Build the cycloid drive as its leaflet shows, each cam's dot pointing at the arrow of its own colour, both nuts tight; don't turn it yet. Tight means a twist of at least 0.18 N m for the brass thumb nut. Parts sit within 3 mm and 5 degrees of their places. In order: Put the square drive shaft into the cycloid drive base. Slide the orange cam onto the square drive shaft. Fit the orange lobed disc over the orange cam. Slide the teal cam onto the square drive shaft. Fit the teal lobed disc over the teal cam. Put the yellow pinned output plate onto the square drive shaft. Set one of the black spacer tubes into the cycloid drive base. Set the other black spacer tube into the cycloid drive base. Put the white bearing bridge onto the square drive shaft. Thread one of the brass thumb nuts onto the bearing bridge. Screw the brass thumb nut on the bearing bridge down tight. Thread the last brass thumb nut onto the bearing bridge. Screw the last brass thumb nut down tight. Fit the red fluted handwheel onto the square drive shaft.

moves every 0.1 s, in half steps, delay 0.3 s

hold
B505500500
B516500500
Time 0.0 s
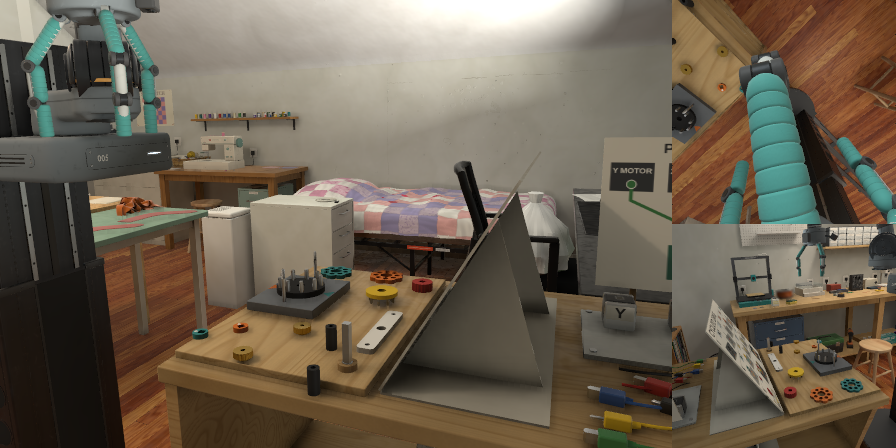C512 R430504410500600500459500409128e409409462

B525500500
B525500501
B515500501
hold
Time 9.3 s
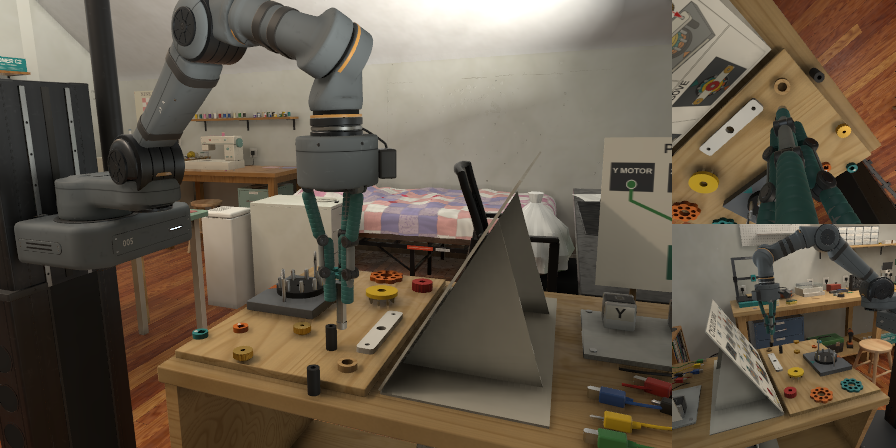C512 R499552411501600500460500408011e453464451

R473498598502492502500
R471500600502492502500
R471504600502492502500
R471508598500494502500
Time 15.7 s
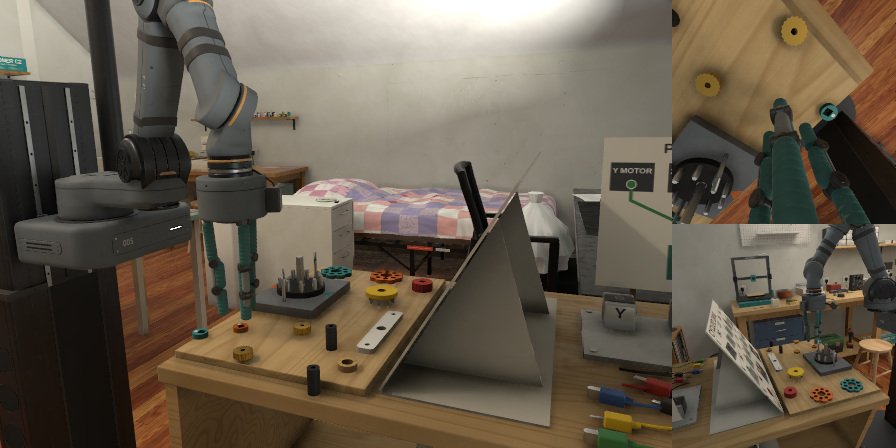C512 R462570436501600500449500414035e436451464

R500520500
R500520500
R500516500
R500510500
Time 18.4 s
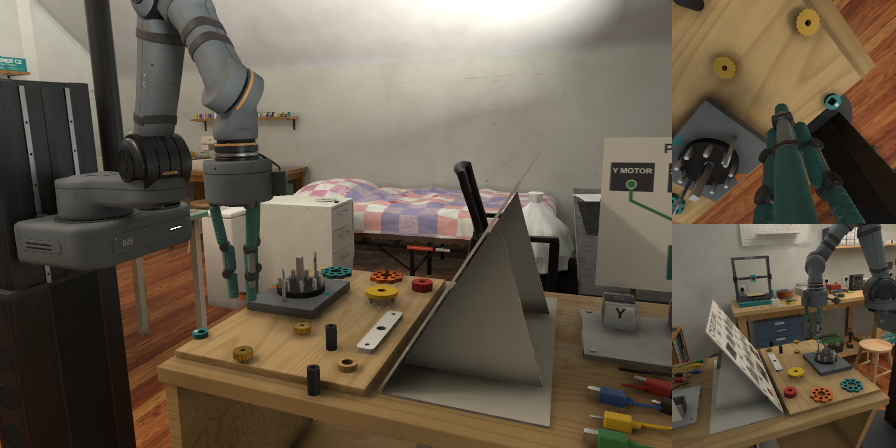C512 R466561442500600499460500409022e432449473

R547484574502462500500
R543498567500464500500
R538506559500468500500
R527508544502478500500
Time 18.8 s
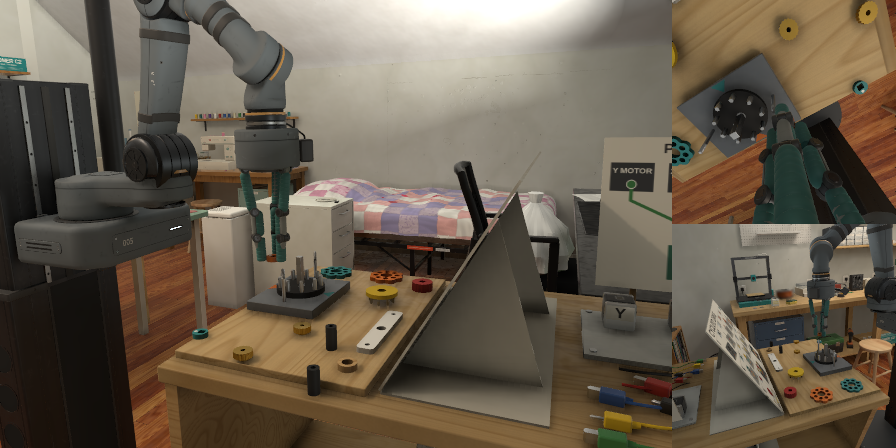C512 R476553458500600500486500401022e432448482

R518506527502486498500
R509504511
hold
hold
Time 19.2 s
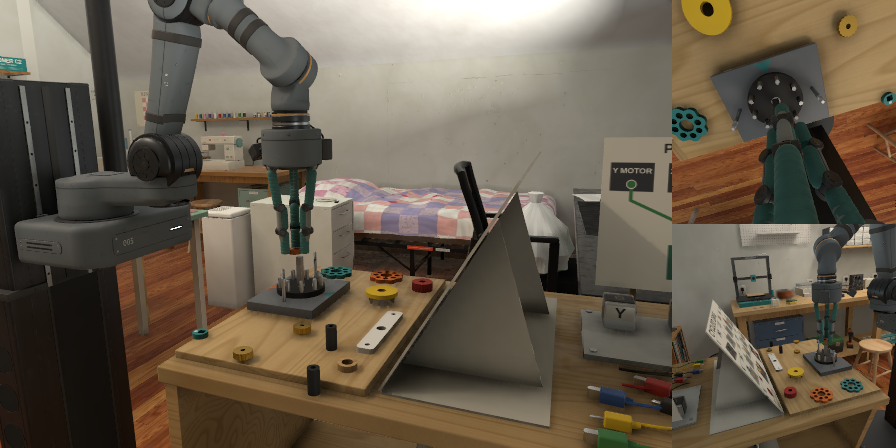C512 R482554468500600500505500400022e436448485

hold
R500502500500504500500
R500506500500508502500
R500508502500508502500
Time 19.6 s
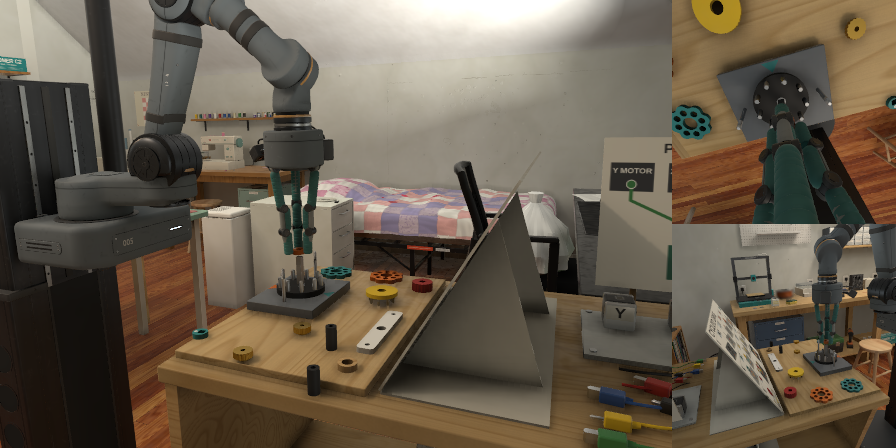C512 R483555468501600500505500400022e436448485

R500508500
R498508500498502500500
R500506500
hold
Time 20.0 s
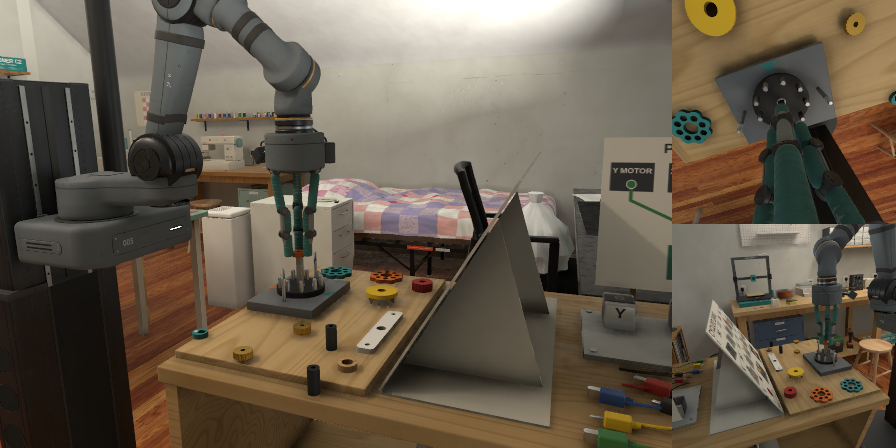C512 R483556468500600500500500400022e437449485

hold
hold
R498506500
R498512500502498500500
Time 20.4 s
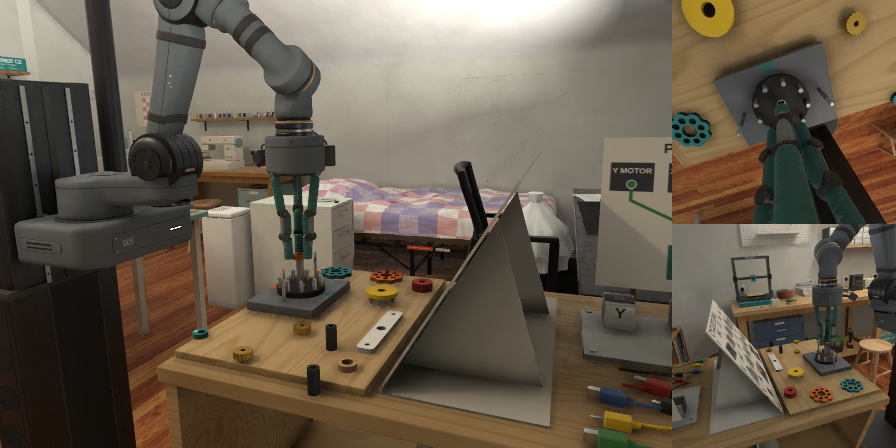C512 R483557468500600499500499400022e438449486

R500518500502496498500
R500524498500496498500
R500530500
R502532500500498500500
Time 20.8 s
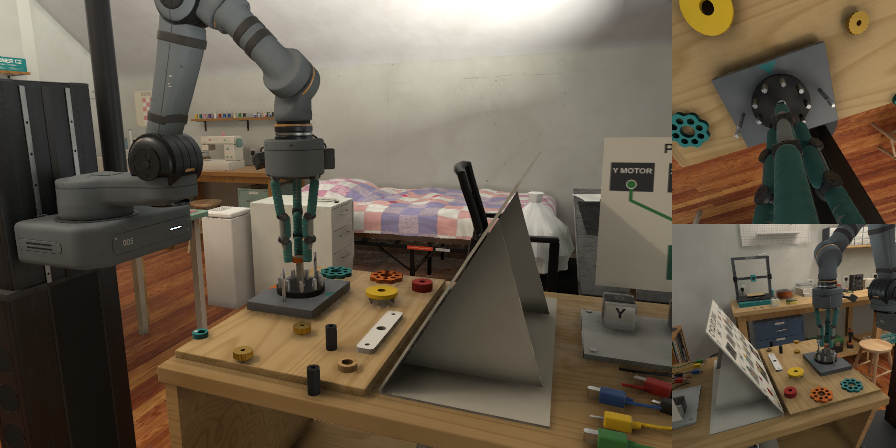C512 R482559468500600500501500400022e439449485

R500530500
R498526500
R500520500
R500514500
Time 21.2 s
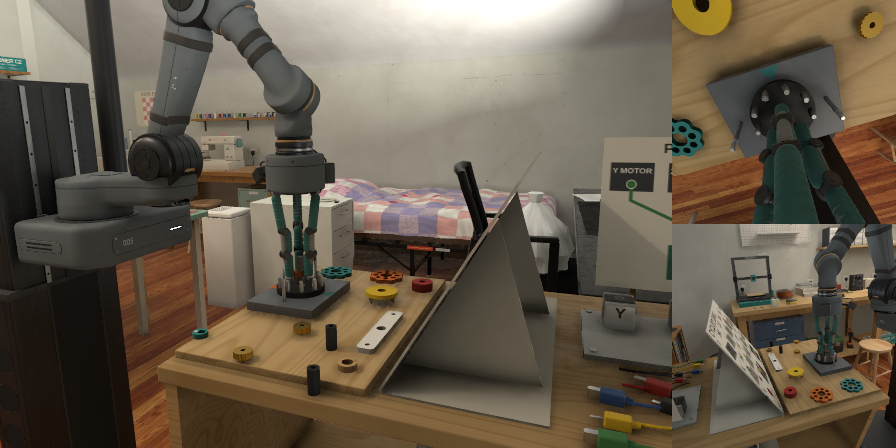C512 R482566468500600500503500400022e444451483

hold
hold
R500502500500500500510
R500502500500500500507
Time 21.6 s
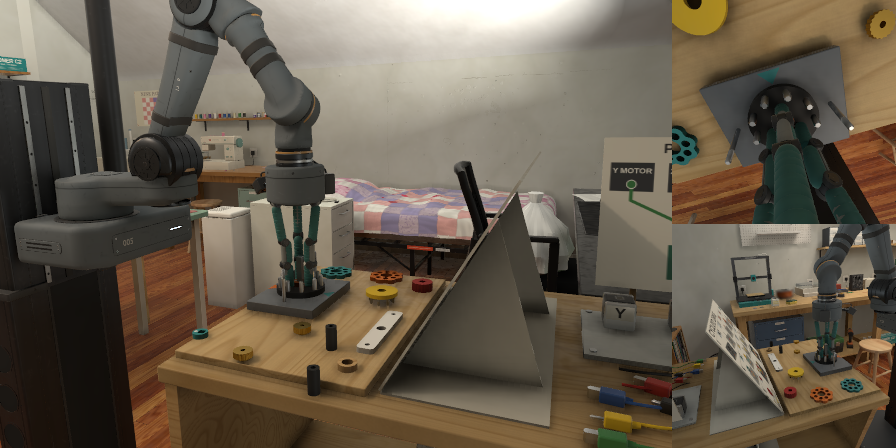C512 R482569468500600500503500400022e446451482

R500500500
hold
hold
hold
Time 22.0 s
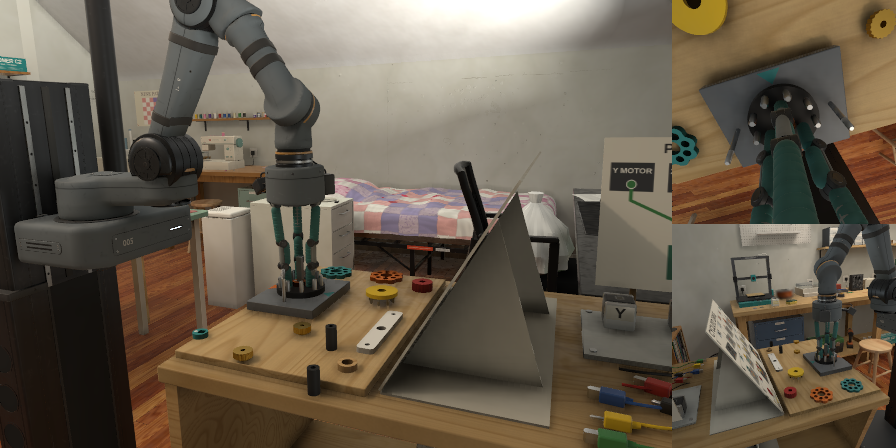C512 R482569468500600500503500400029e446451482

R500490500
R500480500
R500466500
R500454500500500500503
R504446502500498500500
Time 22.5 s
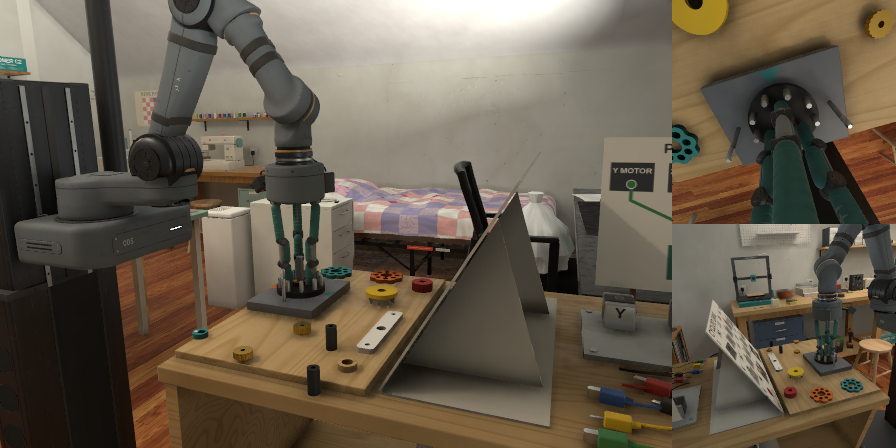C512 R482567468501600500503500400029e444451483

R511446509500496502514
R527452520500490502500
R542464533500484500525
R559488544500476500500
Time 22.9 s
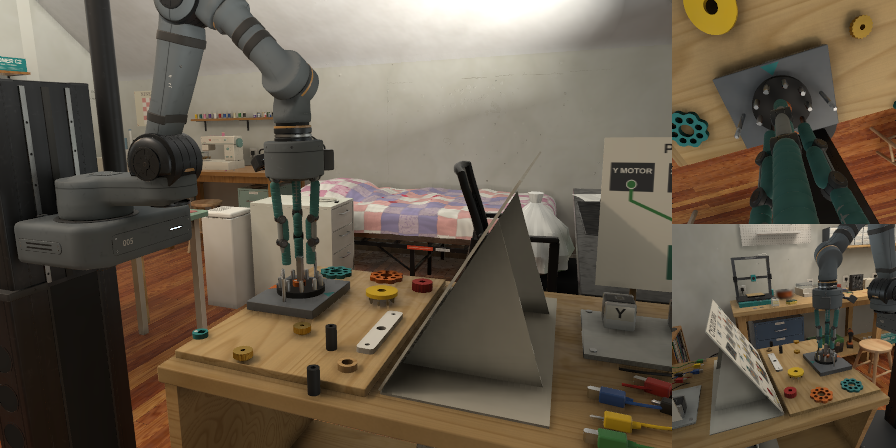C512 R483556469501600500504500400036e437449485

R570512553500470502532
R576532560500468500500
R576542560500470498524
R576548558500470498500
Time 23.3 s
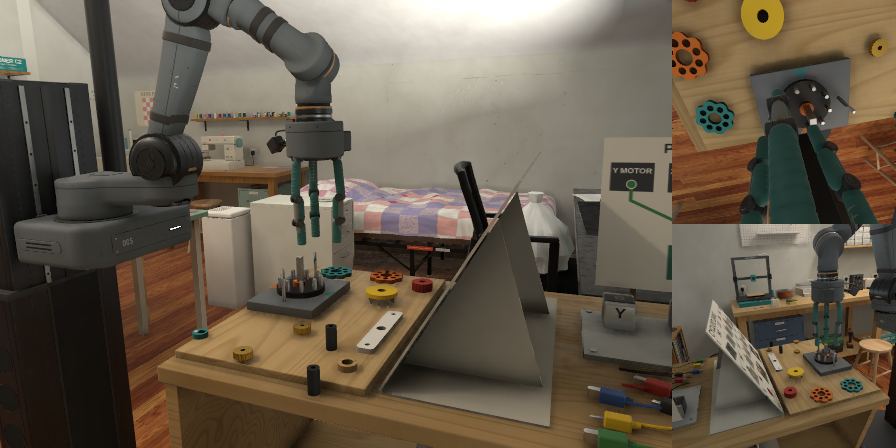C512 R495552478500600500521500402064e445451489

R576550558502468498500
R570548553502472498500
R559542544500476498500
R542530533500482496500
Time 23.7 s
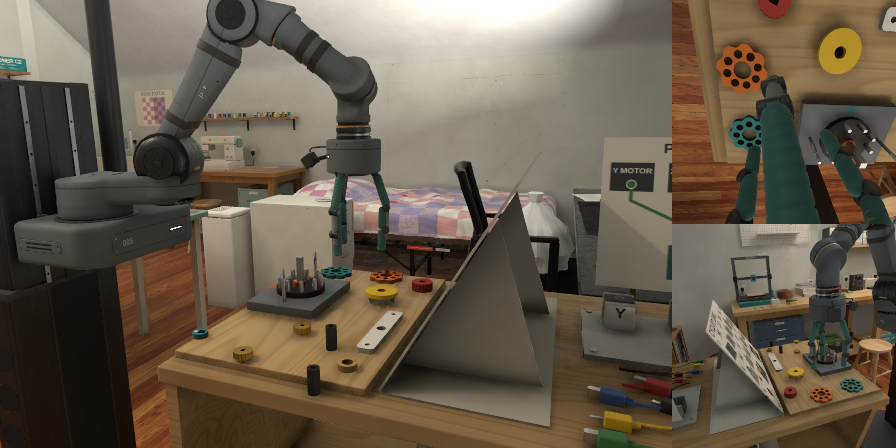C512 R512562490499600500544500410088e462459494

R525520520500490496500
R511510509
R504502502
hold
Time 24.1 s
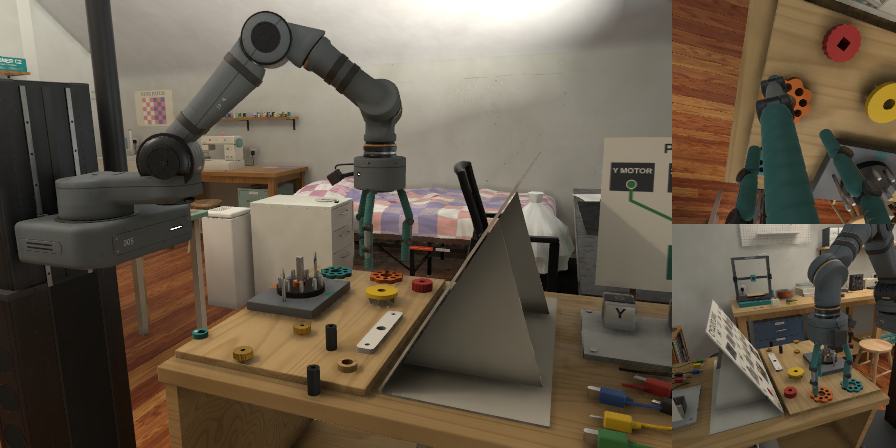C512 R522570498499600500555500417088e471466498

hold
R500504500
R500510500
R500516500
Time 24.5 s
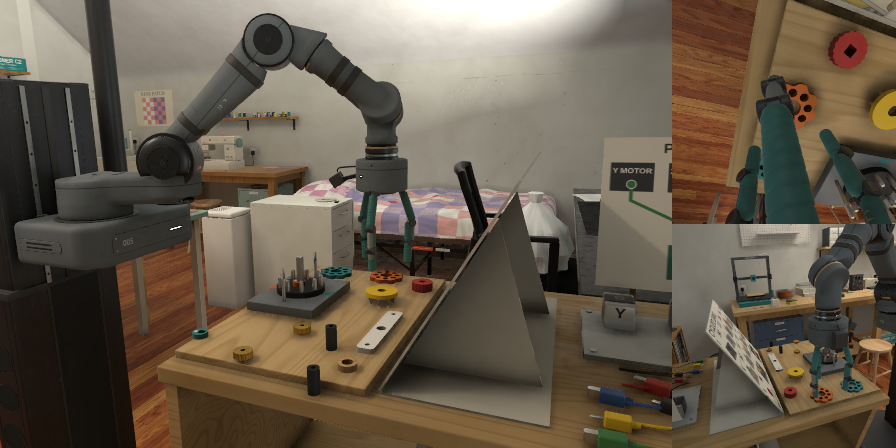C512 R522570498500600500556500417088e471466498

R500518500
R500520498
R500520500
R500516500
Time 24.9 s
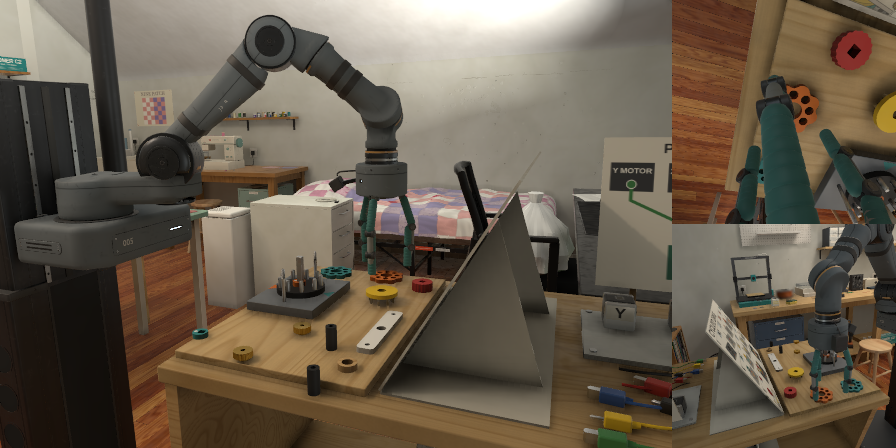C512 R522573498500600500556500417088e472467498

R500510500
R500504500
R500502500
hold
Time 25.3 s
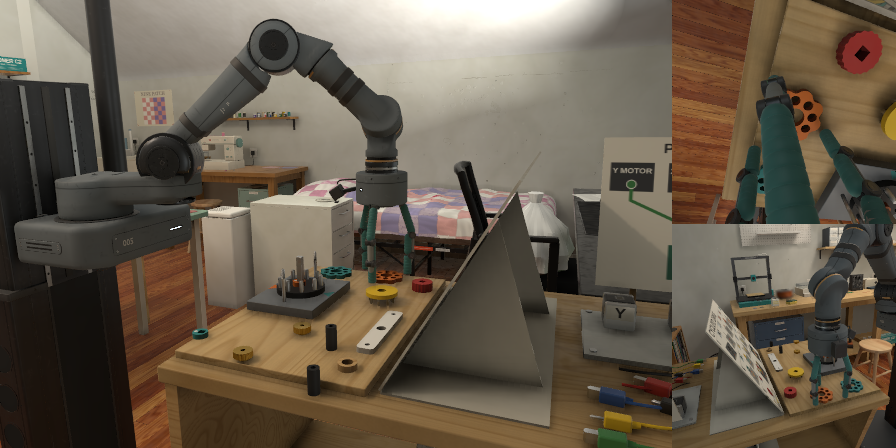C512 R522576498500600500556500417088e474469498

hold
R500500500500500500483
hold
hold
hold
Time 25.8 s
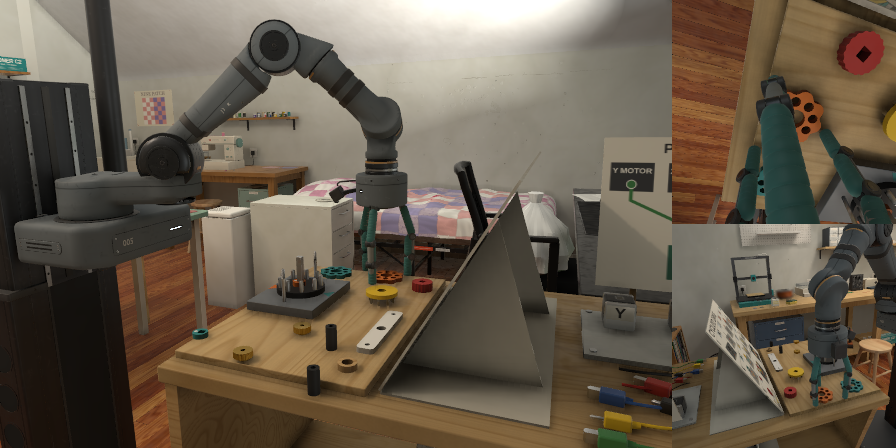C512 R522577498500600500556500417087e474469498

hold
hold
hold
R500500500500500500506
hold
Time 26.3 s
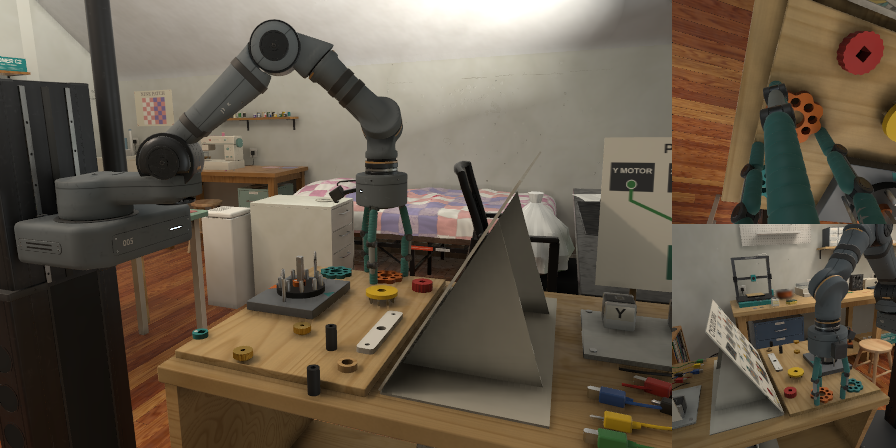C512 R522577498500600500556500417075e474469498

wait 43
R498488500500498500500
R494476496
R481460487500492500500
R464448475500486502500
R441440460500480502500
R425438449500474502500
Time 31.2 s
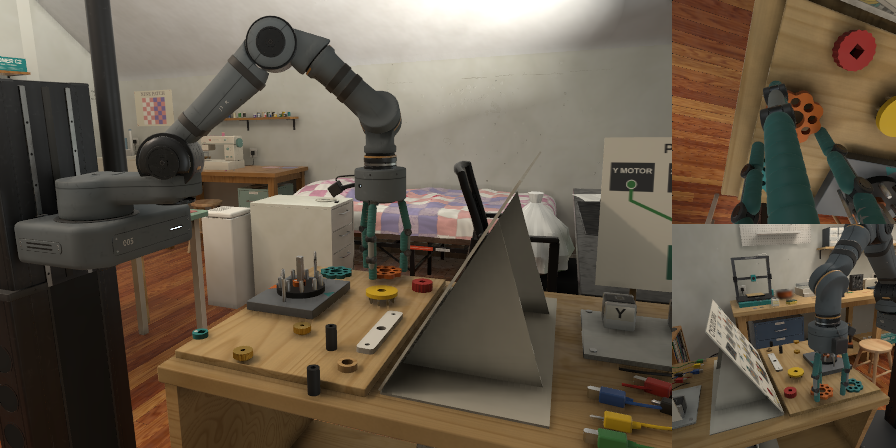C512 R520572497501600500558499419075e470465497

R418442444500470502500
R414450444500468504500e420460474
R414468442500468504500e424470475
R414484444500470504500e432478473
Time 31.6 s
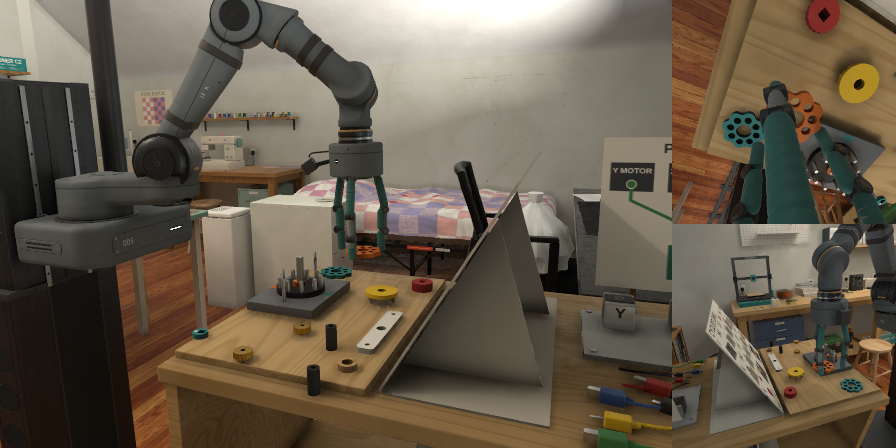C512 R505558487502600500573499431075e454454491

R422496446500472504500
R433502453500476502500
R452508469500482502500
R471510480500490502500
